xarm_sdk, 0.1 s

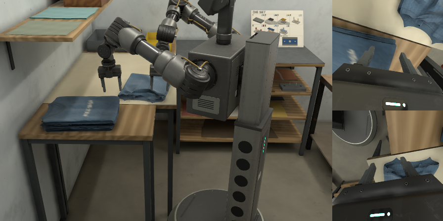R 397 -71 101, 6 4 -100, 86 50 7, 69. L 605 53 102, -6 -4 -100, -86 -51 7, 70. Base. Camera -401 1364 803, 42 -79 -45, -88 -47 0
right.set_servo_cartesian([397.1, -70.6, 101.4, 175.9, -0.2, 120.4])
right.set_gripper_position(537)
left.set_servo_cartesian([605.3, 52.5, 102.4, 176.0, 0.0, -59.3])
left.set_gripper_position(544)
base.move(0.0, 0.0, 0.0)

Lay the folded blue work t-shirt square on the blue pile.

right.set_servo_cartesian([396.9, -70.2, 101.5, 175.9, -0.1, 120.4])
left.set_servo_cartesian([605.1, 52.7, 102.5, 176.1, -0.1, -59.3])
base.move(3.9, -0.2, -5.4)
